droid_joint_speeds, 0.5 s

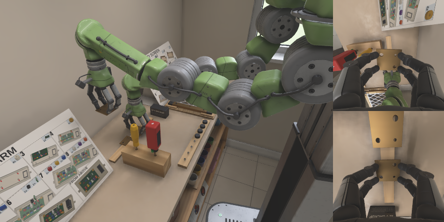R joints -9 22 49 16 33 -105 55, 613 -111 29, 0 0 -100, 98 -22 0, 42, tips 18 -29 146, 18 29 146, -18 29 146, -18 -32 146. L joints -14 46 44 24 117 151 -69, 649 61 265, -1 0 -100, 94 -34 -1, 42, tips 18 28 146, 18 -30 146, -18 -30 147, -18 31 147. Torso joints 783. Base. Camera 274 640 676, 20 -80 -56, -97 -23 -3

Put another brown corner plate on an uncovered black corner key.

[0.00, -0.09, 0.12, 0.20, 0.17, -0.34, 0.11, 0.79, 0.000, 0.008, -0.002, 0.000, -0.012, -0.005, 0.000, -0.013, -0.006, 0.000, 0.013, -0.006, -0.01, -0.50, 0.65, -0.08, -0.14, 0.15, 0.29, 0.79, 0.000, 0.000, 0.000, 0.000, 0.000, 0.000, 0.000, 0.000, 0.000, 0.000, 0.000, 0.000, 0.008, 0.000, 0.000, 0.000]
